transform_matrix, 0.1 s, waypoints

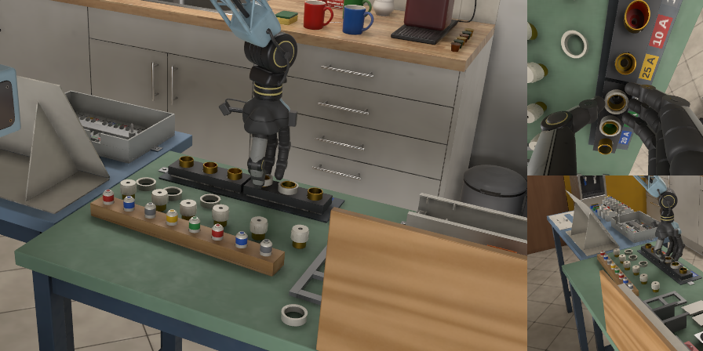R 867 -67 58, 0 0 -100, 97 26 0, 39, tips 0 -29 176, 30 25 177, 0 32 179, -30 25 177. Camera -410 -792 742, 79 45 -43, 51 -86 5
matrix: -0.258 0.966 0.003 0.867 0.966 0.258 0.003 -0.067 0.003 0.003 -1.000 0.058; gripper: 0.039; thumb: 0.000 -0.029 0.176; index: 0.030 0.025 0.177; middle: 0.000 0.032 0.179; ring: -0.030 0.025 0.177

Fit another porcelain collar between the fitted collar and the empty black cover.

matrix: -0.248 0.969 0.003 0.867 0.969 0.248 0.004 -0.067 0.003 0.004 -1.000 0.056; gripper: 0.024; thumb: 0.000 -0.024 0.174; index: 0.030 0.026 0.177; middle: 0.000 0.024 0.176; ring: -0.030 0.026 0.177
